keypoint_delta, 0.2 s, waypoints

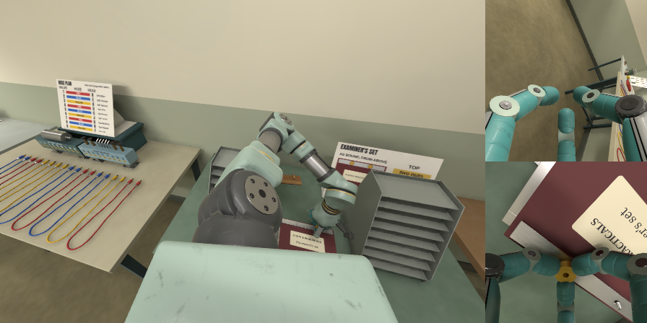R 303 640 307, 0 100 0, -100 0 6, 14, tips 0 -15 132, 13 7 132, -13 7 132. L -460 565 -339, -94 34 7, -34 -94 2, 17, tips 0 17 147, 14 -9 147, -15 -8 147. Base. Head -86 42. Camera 727, 0 67 74, 100 0 0

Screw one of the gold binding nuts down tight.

R500499500504500501495500501t500498500i501500500m498501500 L499500501502505499498496500t500500499i499499499m500500500 B500500500 E501500
